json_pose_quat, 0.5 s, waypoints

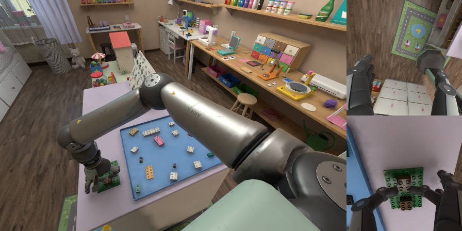R 502 73 35, 1 1 -100, 15 99 1, 20, tips 0 -21 128, 23 77 145, 0 17 130, -23 78 145. L 421 557 331, 0 0 -100, 0 -100 0, 126, tips 0 76 145, 23 -74 147, 0 -74 147, -23 -74 147. Base. Head -32 43. Camera 125 -40 674, 62 -38 -69, -52 -85 0
{"right": {"position": [0.502, 0.073, 0.035], "rotation": [0.003, 0.078, 0.997, 0.003], "gripper": 0.020, "thumb": [0.000, -0.021, 0.128], "index": [0.023, 0.077, 0.145], "middle": [0.000, 0.017, 0.130], "ring": [-0.023, 0.078, 0.145]}, "left": {"position": [0.421, 0.557, 0.331], "rotation": [0.001, 1.000, 0.000, -0.001], "gripper": 0.126, "thumb": [0.000, 0.076, 0.145], "index": [0.023, -0.074, 0.147], "middle": [0.000, -0.074, 0.147], "ring": [-0.023, -0.074, 0.147]}, "base": [0.000, 0.000, 0.000], "head": [-0.550, 0.759]}

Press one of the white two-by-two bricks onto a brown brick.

{"right": {"position": [0.528, -0.012, 0.066], "rotation": [-0.001, 0.134, 0.991, 0.004], "gripper": 0.023, "index": [0.023, 0.101, 0.131], "middle": [0.000, 0.020, 0.131], "ring": [-0.023, 0.101, 0.130]}, "left": {"rotation": [0.000, 1.000, 0.000, -0.001]}}
